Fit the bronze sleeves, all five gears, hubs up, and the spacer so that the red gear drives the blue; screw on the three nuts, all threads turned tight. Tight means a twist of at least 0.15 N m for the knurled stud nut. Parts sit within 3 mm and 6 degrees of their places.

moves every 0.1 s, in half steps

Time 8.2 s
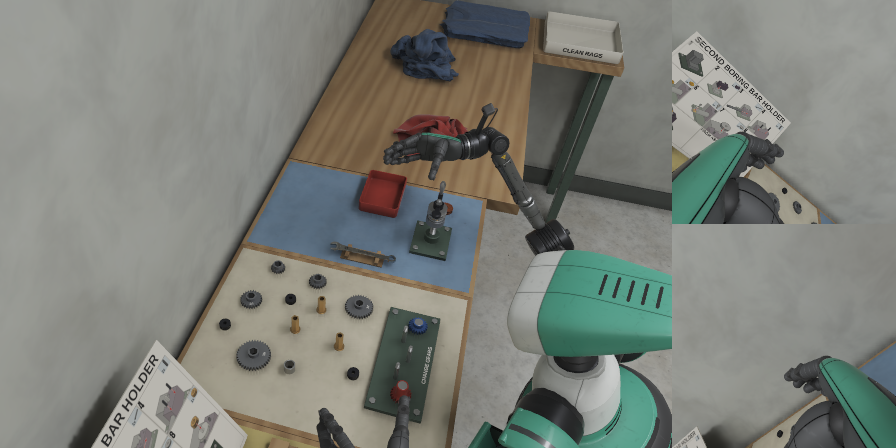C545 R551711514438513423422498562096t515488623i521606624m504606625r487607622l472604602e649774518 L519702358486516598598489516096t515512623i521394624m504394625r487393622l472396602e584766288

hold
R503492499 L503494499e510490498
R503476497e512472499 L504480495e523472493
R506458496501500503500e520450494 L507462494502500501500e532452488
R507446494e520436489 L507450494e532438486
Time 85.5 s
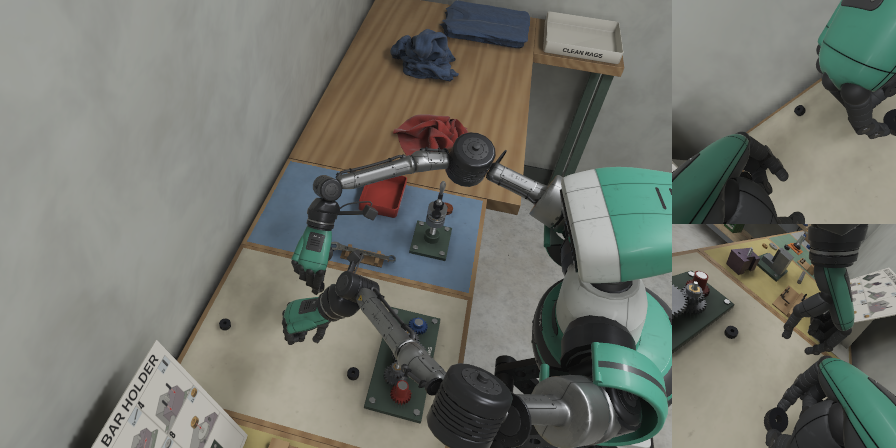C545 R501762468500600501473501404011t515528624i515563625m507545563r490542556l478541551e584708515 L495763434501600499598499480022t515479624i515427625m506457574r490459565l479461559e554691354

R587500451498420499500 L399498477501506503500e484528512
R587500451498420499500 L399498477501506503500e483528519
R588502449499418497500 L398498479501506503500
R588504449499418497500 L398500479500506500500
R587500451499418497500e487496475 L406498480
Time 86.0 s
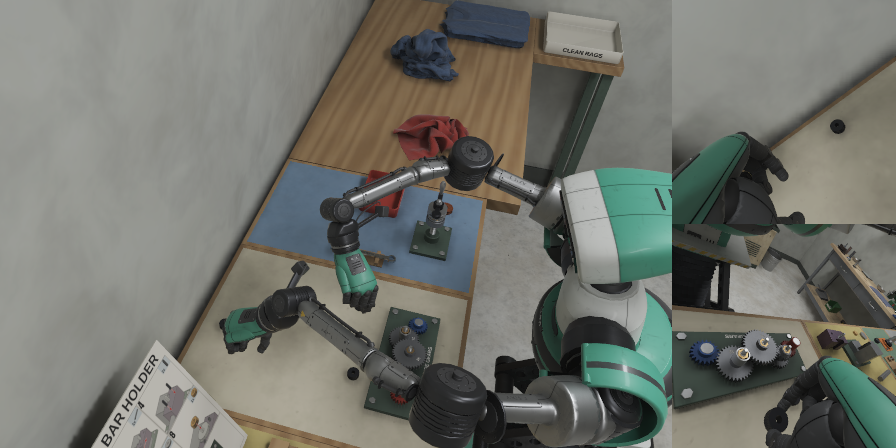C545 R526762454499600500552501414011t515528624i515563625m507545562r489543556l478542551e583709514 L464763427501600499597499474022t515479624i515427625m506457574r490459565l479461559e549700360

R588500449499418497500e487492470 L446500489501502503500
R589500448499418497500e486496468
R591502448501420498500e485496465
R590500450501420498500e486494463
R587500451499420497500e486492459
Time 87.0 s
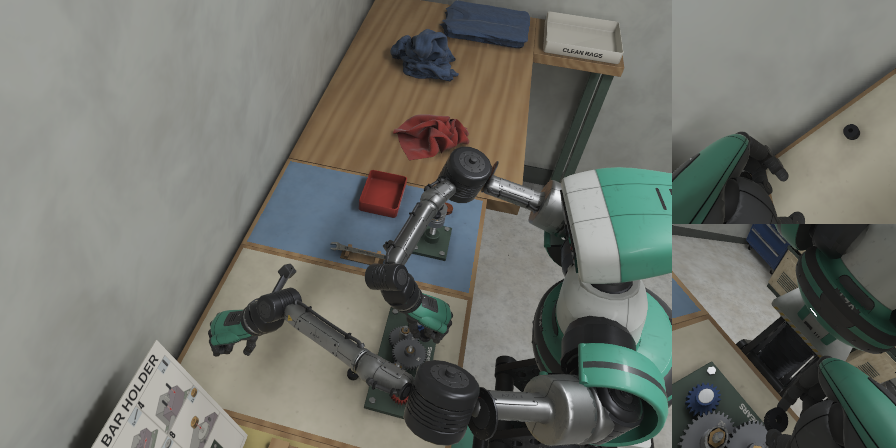C545 R558762436499600500600501500011t515528624i515563625m507545562r489543556l478542551e578707500 L460763426500600500597500474022t515479624i515427625m506457574r490459565l479461559e547703363

hold
hold
L500496500
hold
hold
hold
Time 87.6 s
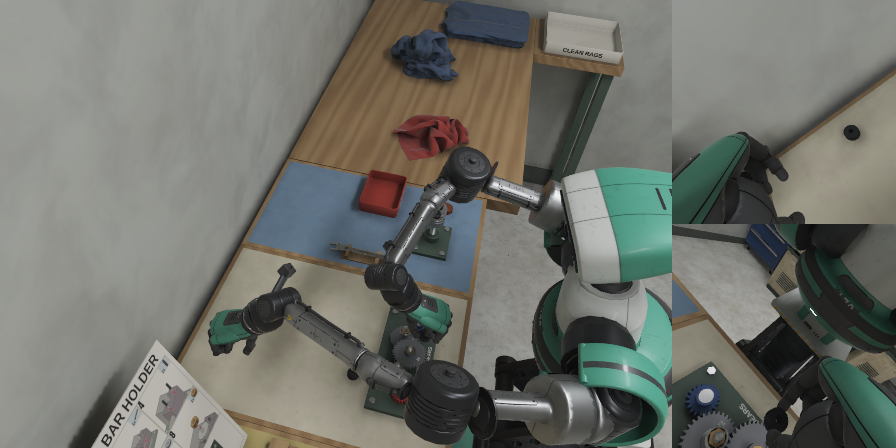C545 R558762436500600500600500499011t515528624i515563625m507545562r489543556l478542551e578707500 L460763426500600500597500474022t515479624i515427625m506457574r490459565l479461559e547703364

B503498500
B510493500
B518488500
B523484500
Rt503516495i502486496r500501500 B523485500
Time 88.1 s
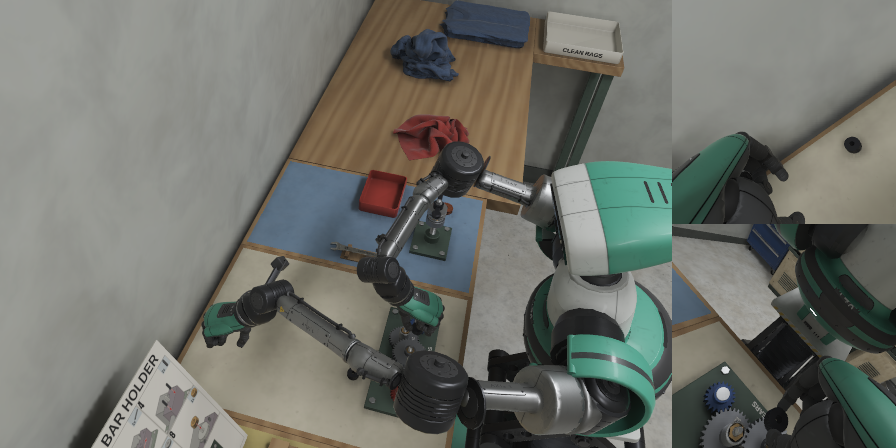C545 R553762442500600500600500500011t515528624i515563625m507545562r489543556l478542551e573707506 L455762432500600500597500474022t515479624i515427625m506457574r490459565l479461559e542703370

B517488500
B508495500
hold
hold
Rt501514496i503484495
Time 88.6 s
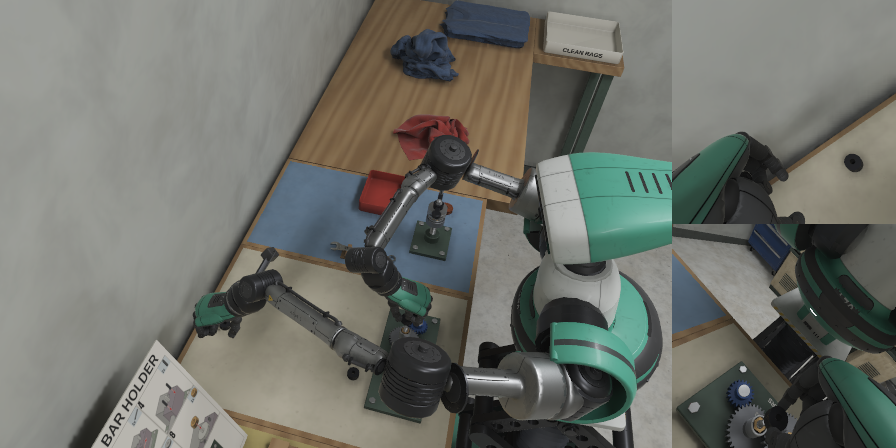C545 R549762446500600500600500499011t516529624i515564626m507545562r490543556l478542551e569707510 L451762436500600500597500474022t515479624i515427625m506457574r490459565l479461559e539703374

hold
hold
hold
hold
hold
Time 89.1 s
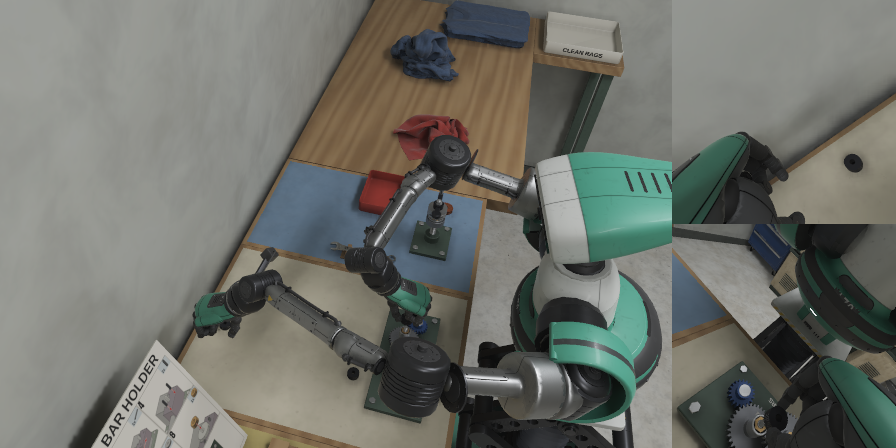C545 R549762446500600500600500499011t516529624i516564626m507545562r490543556l478542551e569707510 L451763436500600500597500474022t515479624i515427625m506457574r490459565l479461559e539703374

hold
R499510502499500497500
R499522502500500496500
R502526501501500494500
R502522501
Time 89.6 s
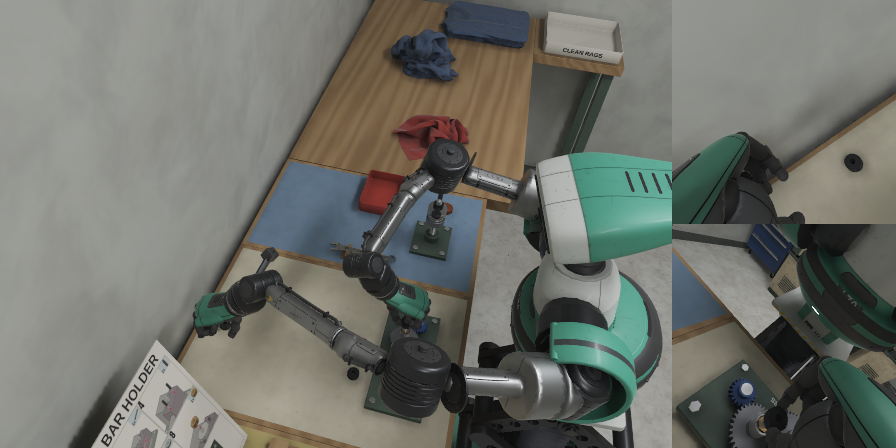C545 R550766446503600500600497500011t516529624i516564626m507545562r490543556l478542551e569710510 L451763436500600500597500474022t515479624i515427625m506457574r490459565l479461559e539703374

R500520500
R500516500
R500510500
hold
hold
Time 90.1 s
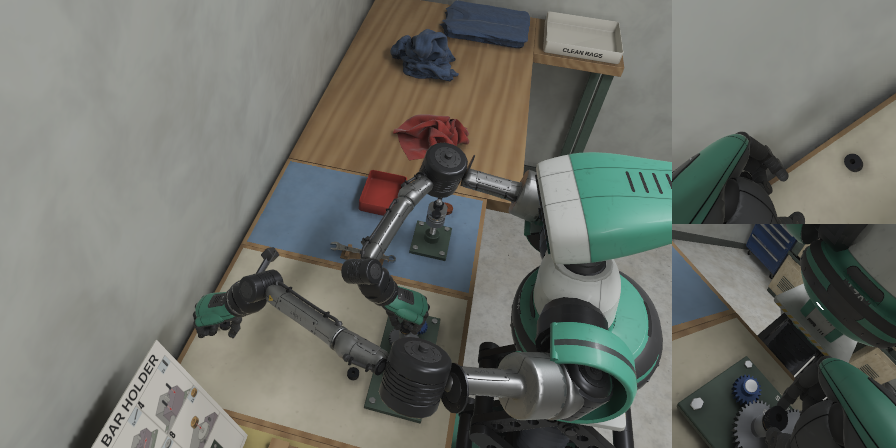C545 R550769446503600500600497499011t516529624i516564626m507545562r490543556l478542551e568712510 L451762436500600500597500474022t515479624i515427625m506457574r490459565l479461559e539703374

Rt501515496i502482494
Re497516501
Re498532505
R500500500500522500500
R498500499500564500500
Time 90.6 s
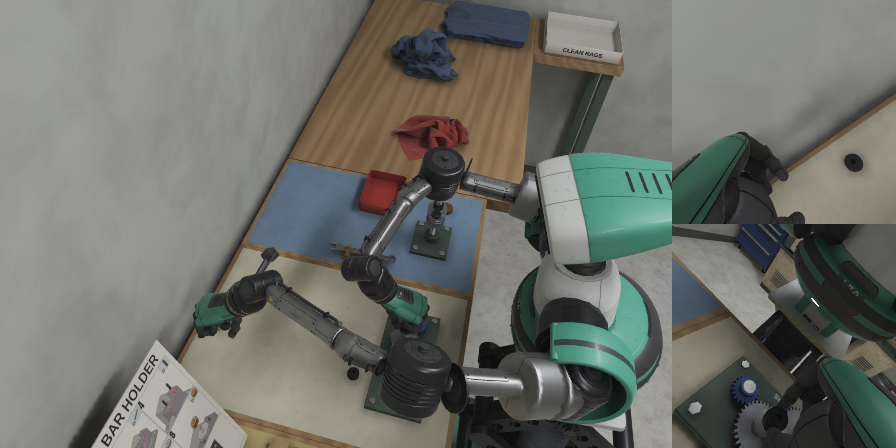C545 R550769446503600500600497493010t516529624i515564626m507545562r490543556l478542551e568716512 L451763436500600500597500474022t515479624i515427625m506457574r490459565l479461559e539703374

R498502499500598500500e531522582
R497502501500610500500
R499502502500612500500e554500594
R497502501499612502500
R497502501499612502500e565474579
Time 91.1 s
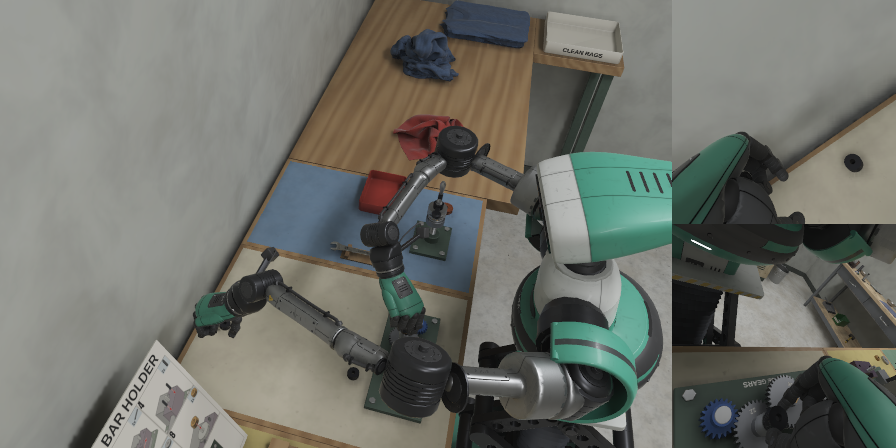C545 R549769446501600498541497409011t516529624i515564625m507545562r490543556l478542551e580717535 L451762436500600500597500474022t515479624i515427625m506457574r490459565l479461559e539703374

R498502504499610502500
R498502504499602502500e558440546
R499502502499588502500
R499502502500576500500
R498502504500570500500
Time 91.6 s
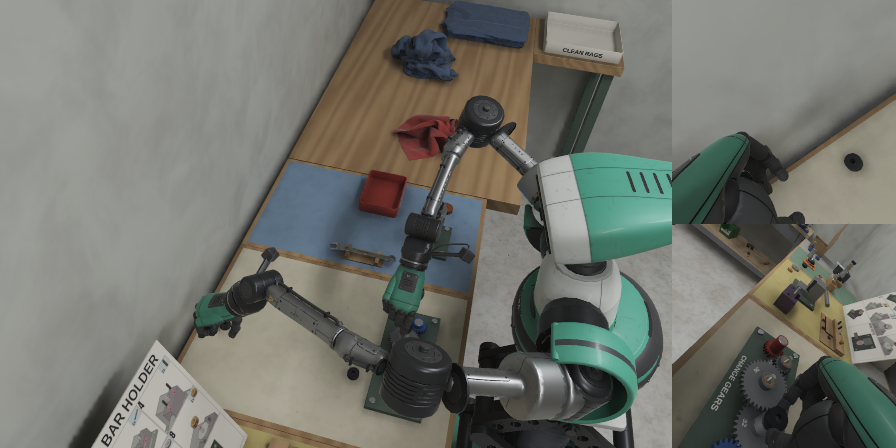C545 R549769447499600497459497409011t516529624i515563625m507545562r490543556l478542551e593702544 L451762436500600500597500474022t515479624i515427625m506457574r490459565l479461559e539703374

R498504504500568500500e511454490
R501504503500566500500e498494495
R501502503502566501500e483530499
R498502504502582501500e463538484
R498502504502600501500
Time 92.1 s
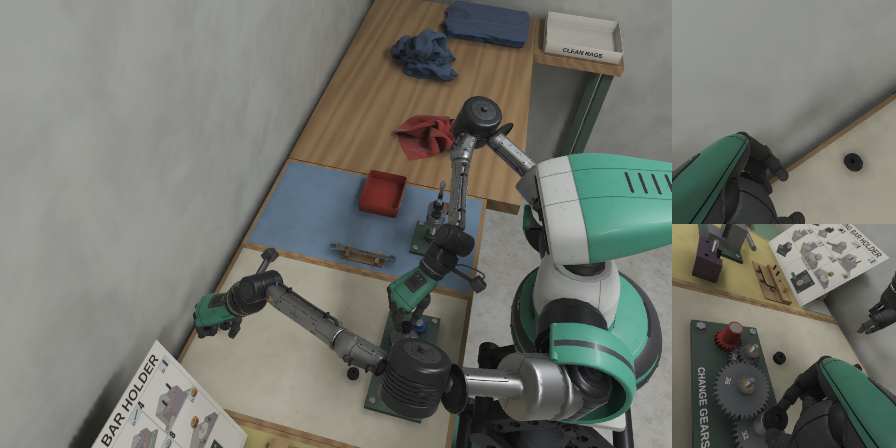C545 R549769447498600498411497455011t516529624i515563625m507545562r490543556l478542551e591701542 L451763436500600500597500474022t515479624i515427625m506457574r490459565l479461559e539704374

R499500502501610503500
R502502501501614503500e427482398
R502502501502614501500e435474381
R502500501504614500500
R502500501504614500500e454500392
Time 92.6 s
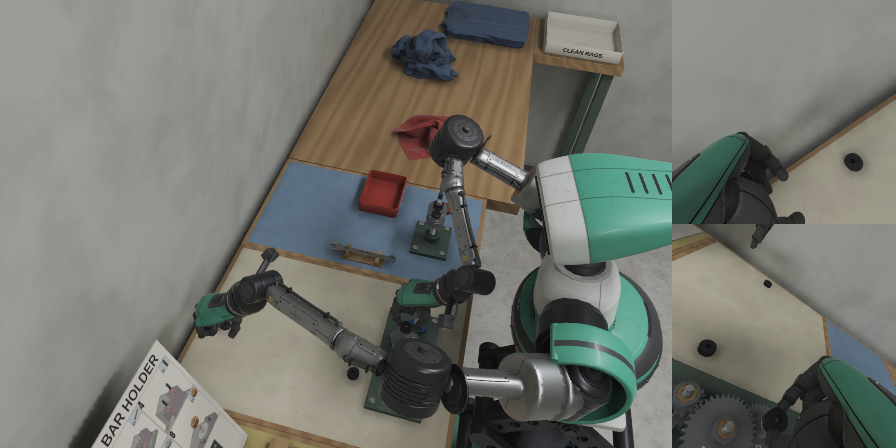C545 R550769447497600500411497545011t515528624i515562625m507545562r490543556l478542551e574698517 L451763436500600500597500474022t515479624i515427625m506457574r490459565l479461559e539703374

R503500499503612499500e478468392
R503500499503612499500e490466404
R503500497503612499500e476534441
R503500499503580499500t503518495i503485495e474564475
R500500500501534498500
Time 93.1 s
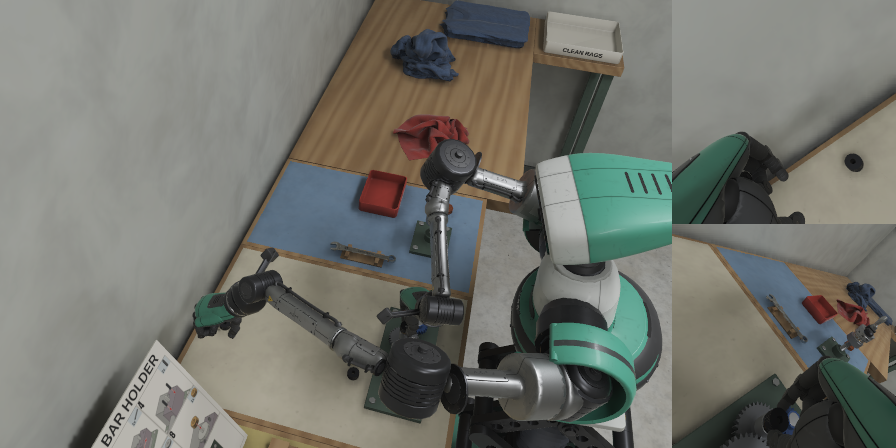C545 R550769447499600503487497599011t513528624i516563625m507545562r490543556l478542551e568701499 L451763436500600500597500474022t515479624i515427625m506457574r490459565l479461559e539703374

R503500499501508498500
hold
Rt504515496i501485495
R500500500496496498500t501507498i500493498
R499498497494492499500t499500500i501500500e504488511
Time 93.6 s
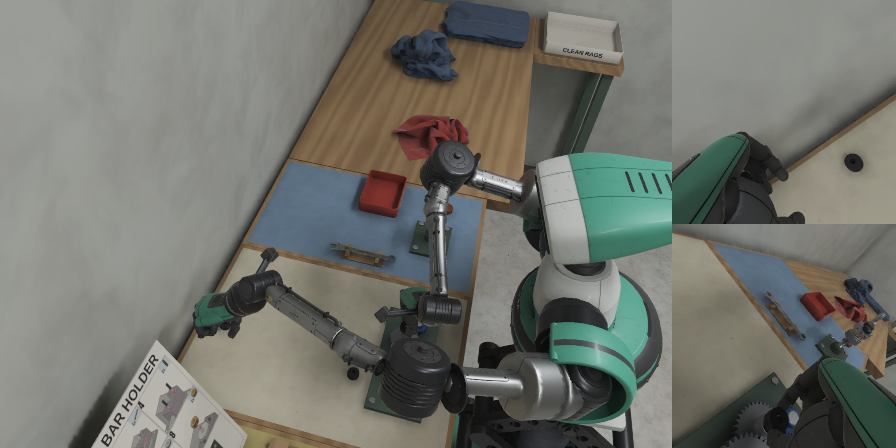C545 R550769447500600502487498599011t514528624i515564626m507545562r490543556l478542551e568702499 L451763436500600500597500474022t515479624i515427625m506457574r490459565l479461559e539703374

R499496497494464499500t500499500i501501500e519448506
R501498498496426498500t500498500i501501500e529432519
R502498501499402497500t500497500i500501500
R502498501501392498500t500496500i500502500
R501500503500390500500t500498500
